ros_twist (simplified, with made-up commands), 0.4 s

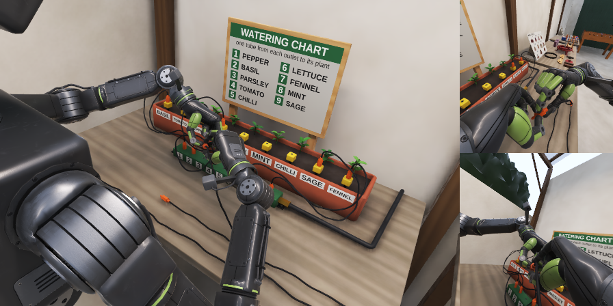R 467 -45 218, 25 82 -51, 48 35 80, 7, tips 15 31 123, 16 62 124, 6 43 74, -10 40 66, -21 39 59. L 476 -37 204, -51 -43 -75, -66 75 1, 3, tips 19 -32 108, 19 -53 110, 7 -45 63, -10 -43 56, -22 -42 51. Base. Camera -79 -469 664, 70 45 -56, 58 -81 8

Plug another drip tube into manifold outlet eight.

right_twist: {linear: {x: 0.000, y: 0.000, z: 0.000}, angular: {x: 0.00, y: 0.00, z: 0.00}}
right_gripper: {position: 0.010}
right_thumb: {thumb_x: -0.002, thumb_y: -0.012, thumb_z: 0.002}
right_index: {index_x: -0.002, index_y: 0.015, index_z: 0.003}
right_middle: {middle_x: 0.002, middle_y: 0.000, middle_z: 0.000}
right_ring: {ring_x: 0.000, ring_y: 0.001, ring_z: -0.001}
right_little: {little_x: -0.001, little_y: 0.000, little_z: 0.003}
left_twist: {linear: {x: 0.000, y: 0.000, z: 0.000}, angular: {x: 0.00, y: 0.00, z: 0.00}}
left_gripper: {position: 0.000}
left_thumb: {thumb_x: 0.000, thumb_y: 0.000, thumb_z: 0.000}
left_index: {index_x: 0.000, index_y: 0.000, index_z: 0.000}
left_middle: {middle_x: 0.000, middle_y: 0.000, middle_z: 0.000}
left_ring: {ring_x: 0.000, ring_y: 0.000, ring_z: 0.000}
left_little: {little_x: 0.000, little_y: 0.000, little_z: 0.000}
cmd_vel: {linear: {x: 0.000, y: 0.000}, angular: {z: 0.000}}
